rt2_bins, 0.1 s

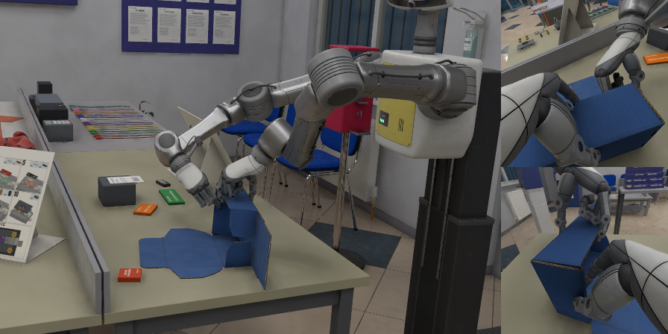R 609 -119 103, -60 0 -80, 0 100 0, 4, tips 16 35 133, 18 63 134, 7 47 74, -11 45 65. L 579 -23 152, -8 -34 -94, -100 0 8, 42, tips 12 -8 134, 17 -85 135, 7 -48 67, -11 -47 60. Base. Camera 984 1581 667, -26 -93 -25, -97 25 5

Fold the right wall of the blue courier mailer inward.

0 128 128 128 128 128 128 255 128 129 128 128 128 128 128 128 128 128 128 128 128 128 128 128 128 128 189 128 128 128 128 128 128 128 128 128 128 128 128 128 128 128
